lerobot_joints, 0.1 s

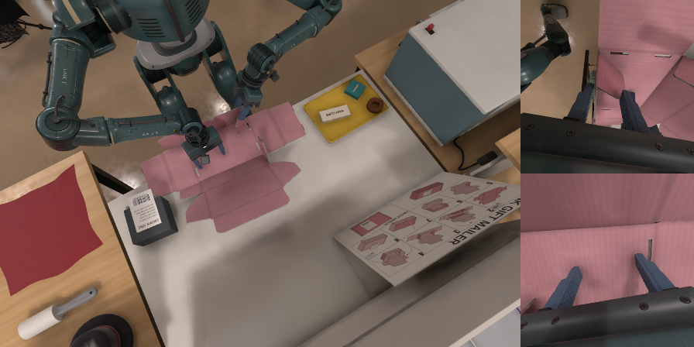R joints 92 29 -114 109 74 -66 80, 429 -92 876, 17 1 -99, 8 -100 0, 80. L joints 56 46 -67 126 74 -74 151, 358 65 941, 6 -45 -89, 97 -18 16, 40. Torso joints 421. Base. Camera 845 -88 1826, -29 11 -95, 48 87 -4
{"right_j1.pos": 91.6, "right_j2.pos": 29.2, "right_j3.pos": -113.6, "right_j4.pos": 108.7, "right_j5.pos": 73.5, "right_j6.pos": -65.9, "right_j7.pos": 80.1, "right_grip.pos": 73, "left_j1.pos": 56.4, "left_j2.pos": 45.7, "left_j3.pos": -67.3, "left_j4.pos": 126.2, "left_j5.pos": 73.7, "left_j6.pos": -74.2, "left_j7.pos": 150.9, "left_grip.pos": 36, "t1.pos": 420.5, "forward.pos": 0.0, "left.pos": 0.0, "turn_left.pos": 0.0}

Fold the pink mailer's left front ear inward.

{"right_j1.pos": 90.4, "right_j2.pos": 28.8, "right_j3.pos": -114.4, "right_j4.pos": 107.9, "right_j5.pos": 73.1, "right_j6.pos": -65.2, "right_j7.pos": 79.7, "right_grip.pos": 73, "left_j1.pos": 57.7, "left_j2.pos": 55.8, "left_j3.pos": -68.2, "left_j4.pos": 135.7, "left_j5.pos": 69.0, "left_j6.pos": -70.8, "left_j7.pos": 136.2, "left_grip.pos": 0, "t1.pos": 420.5, "forward.pos": 0.0, "left.pos": 0.0, "turn_left.pos": 0.0}
